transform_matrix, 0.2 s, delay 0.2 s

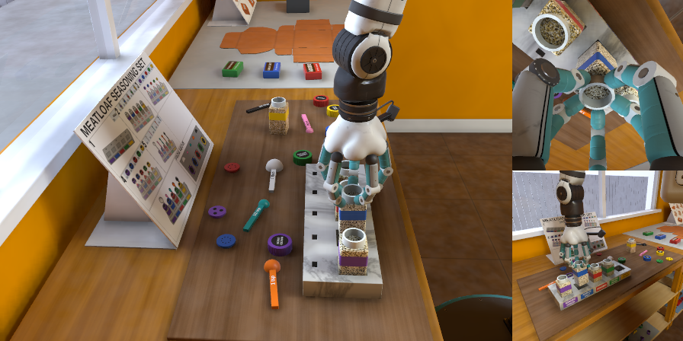R 499 114 153, 0 0 -100, 24 97 0, 36, tips 0 -26 145, 24 -8 144, 12 18 143, -17 25 147, -22 -6 143. Base. Camera 671 837 660, -1 -85 -53, -100 4 -4
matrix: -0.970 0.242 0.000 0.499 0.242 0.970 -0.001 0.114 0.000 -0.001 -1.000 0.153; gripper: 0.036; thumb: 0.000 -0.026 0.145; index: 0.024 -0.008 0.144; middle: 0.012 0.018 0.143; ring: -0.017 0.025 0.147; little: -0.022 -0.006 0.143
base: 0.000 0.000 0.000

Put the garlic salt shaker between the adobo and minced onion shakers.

matrix: -0.968 0.250 0.036 0.499 0.251 0.968 0.027 0.114 -0.028 0.035 -0.999 0.137; gripper: 0.022; thumb: 0.000 -0.004 0.132; index: -0.005 0.000 0.127; middle: -0.003 -0.004 0.126; ring: 0.008 -0.007 0.117; little: 0.007 0.001 0.124
